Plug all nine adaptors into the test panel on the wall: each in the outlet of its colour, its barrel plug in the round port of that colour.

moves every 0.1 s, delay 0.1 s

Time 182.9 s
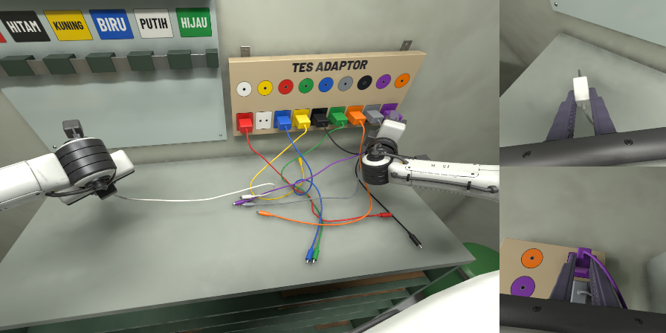C543 R607585396553500585500600500023e619554291 L404604340451574546568501573023e389545252 E478543

R498501510
R498501512
R497501514
R497501515500498500500 L500501502500500499500
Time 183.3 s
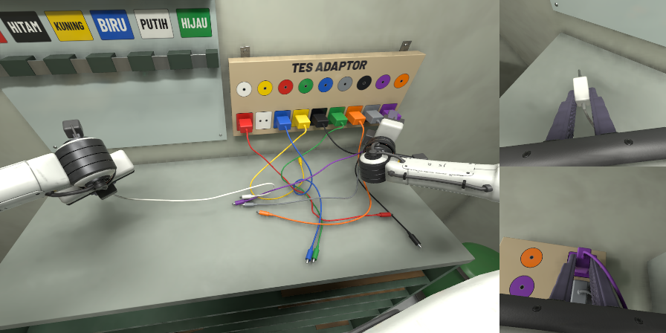C543 R607585398554500584501600500023e619555292 L404604340451574546568501573023e389545253 E478543

R498501516
R497501518
R497500519
R497500522500498500500 L500503503
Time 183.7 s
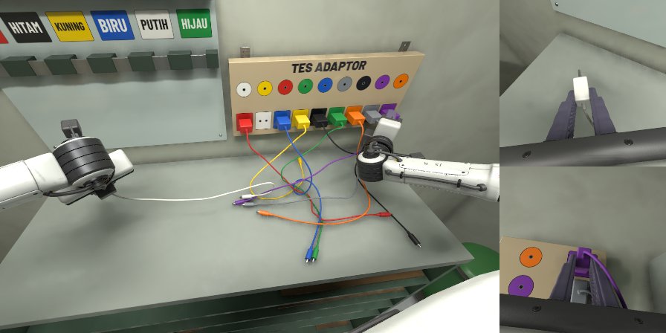C543 R607585399554499584501600500023e618556294 L404604340451574546568500573023e389545253 E478543

R497500524
R500504504499499500500 L500503504
hold
hold
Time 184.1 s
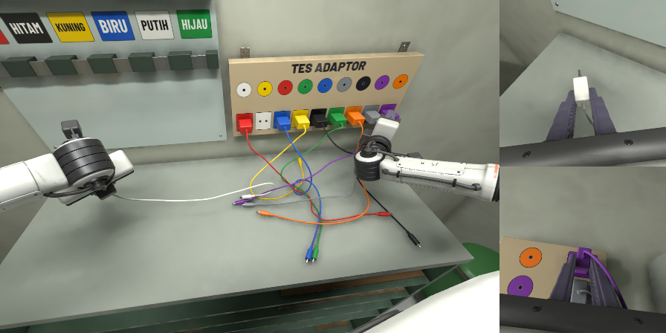C543 R607585398556499583501600500023e617556293 L404604340451574546568500573023e388545252 E478543

R498504505
R498504504 L501500502
R499504504
R499504504499499500517
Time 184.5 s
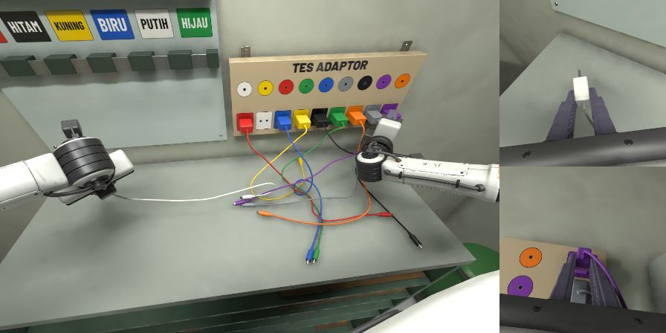C543 R608585398556499583501600501023e618556293 L404604340451574546568500573023e389545252 E478543

R499504500
R500504496
R500503495
hold
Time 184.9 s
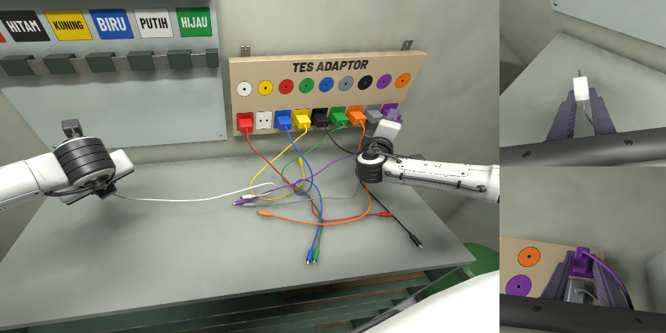C543 R607586397555500583501600500040e618556292 L404604340451574546568500573023e389544251 E478543

hold
hold
hold
R496500492 L494500496
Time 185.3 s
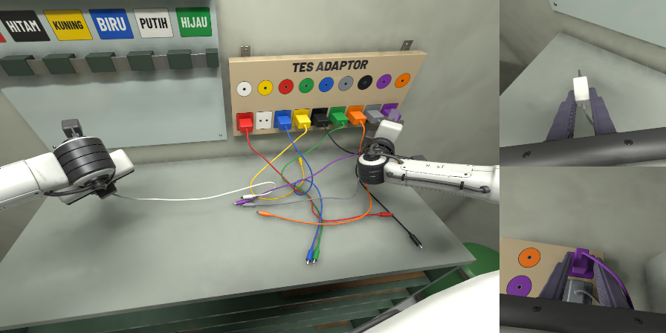C543 R607586397555500583501600500040e618555291 L404604340451574546568500573023e389544252 E478543

R491500483499499501500 L486499491
R485499472497499503500 L477498486500499500500
R483498465494499506500 L471497482500498500500
R487496466489498511500 L467497479500497500500
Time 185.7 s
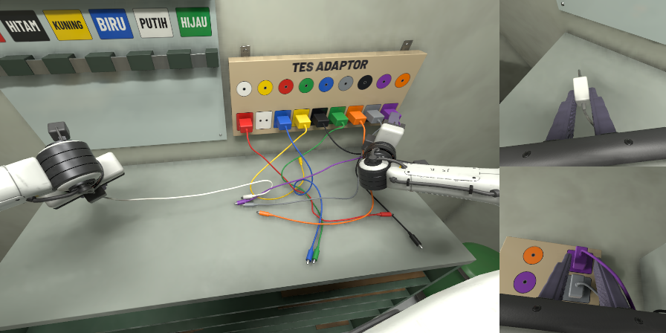C543 R604586389554503584499600497040e620553289 L398604336451574546568500573023e385544247 E478543

R492494469484498515500 L465497477500496500500
R493492473481497517500 L464497477500496500500
R490492476481496518500 L464497477499496500500e485494472
R484495480481497518500 L464497477499496500500e487492473
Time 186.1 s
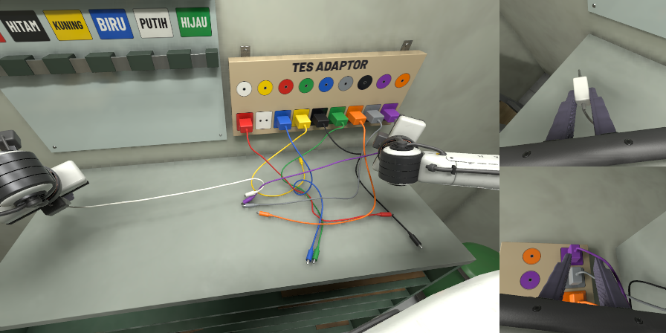C543 R599583376547532582480595475040e627539281 L383602326449574543564499577023e377543235 E478543

R477498483481497518500 L465497477500495500500
R471500485481496518500 L465497478500495500500
R469501486481496518500 L464497478500496501500
R467502487480496518500 L464497477500496501500
